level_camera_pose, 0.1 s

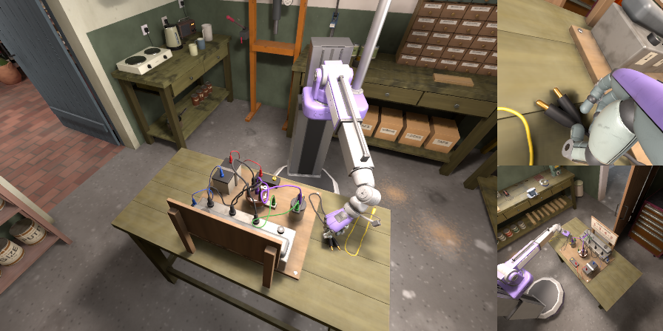R 329 901 448, 1 100 -4, -94 0 -34, 4, tips 18 31 104, 18 64 105, 6 36 87, -8 31 78, -18 32 71. Base. Camera 1762, -2 72 69, 100 2 0
R582725362501600496406500466004t500500500i500500500m500500500r500500500l500500500 B500500500

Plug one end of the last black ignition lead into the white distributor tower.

R584727358501600497406500466000t500502500i501495499m499501500l501500500
